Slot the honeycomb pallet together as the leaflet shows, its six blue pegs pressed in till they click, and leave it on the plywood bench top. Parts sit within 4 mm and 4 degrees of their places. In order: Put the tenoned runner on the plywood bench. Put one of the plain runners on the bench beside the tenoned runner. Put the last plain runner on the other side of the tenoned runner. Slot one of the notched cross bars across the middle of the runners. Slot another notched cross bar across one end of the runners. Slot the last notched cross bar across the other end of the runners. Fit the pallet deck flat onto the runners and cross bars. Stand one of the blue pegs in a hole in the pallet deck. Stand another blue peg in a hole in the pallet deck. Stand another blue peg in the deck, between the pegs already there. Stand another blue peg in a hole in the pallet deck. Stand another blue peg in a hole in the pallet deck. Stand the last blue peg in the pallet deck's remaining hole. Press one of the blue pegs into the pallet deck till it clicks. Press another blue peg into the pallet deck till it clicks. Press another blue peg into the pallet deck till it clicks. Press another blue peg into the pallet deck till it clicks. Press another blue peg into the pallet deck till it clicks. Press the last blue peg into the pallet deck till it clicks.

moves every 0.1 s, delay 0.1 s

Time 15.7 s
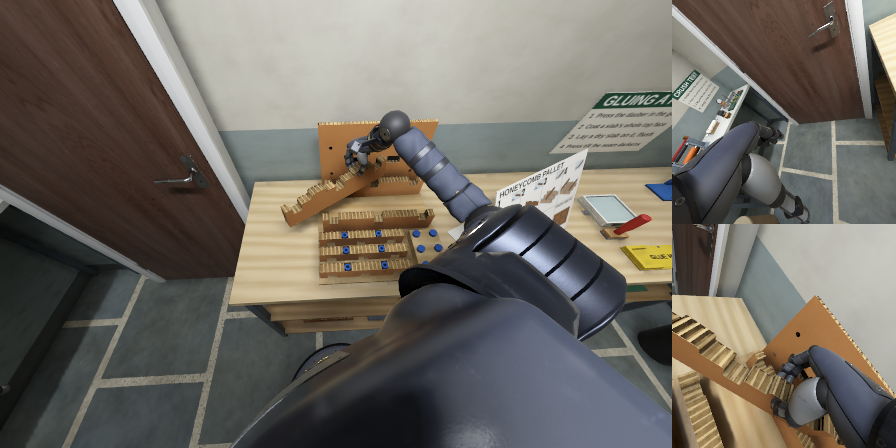C555 R512625392499600498437501578025t515527624i524567625m507567625r490542556l478541551e581601322 L367616235500600500561500421096t515512623i521394624m504394625r487393622l472396602e397532145 E462555

R454498488499481501500
R454498488499481501500
R453498488499481501500
R454498488499481501500
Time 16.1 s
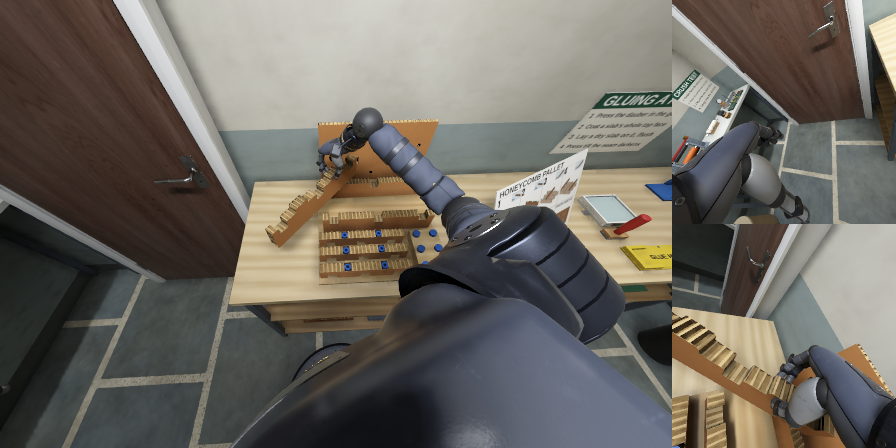C555 R492624386500600497417502556025t515527624i524567625m507567625r490542556l478541551e568602329 L367616235500600500561500421096t515512623i521394624m504394625r487393622l472396602e397532145 E462555

R454498488500482501500
R454498488500482501500
R454498488499481501500
R454501488499481501500
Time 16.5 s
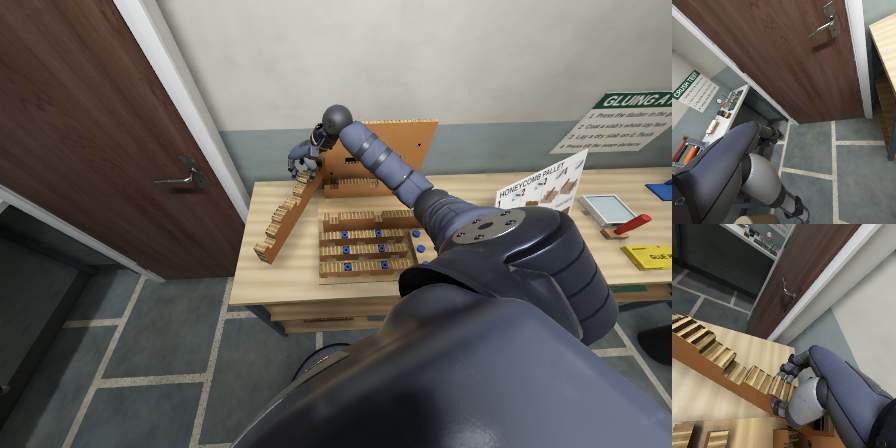C555 R471623381500600496405501530025t515527624i524567625m507567625r490542556l478541551e552601335 L367616235500600500561500421096t515512623i521394624m504394625r487393622l472396602e397532145 E462555

R454507488499482501500
R458520489499483501500
R464532490500485501500
R476541493500490501500
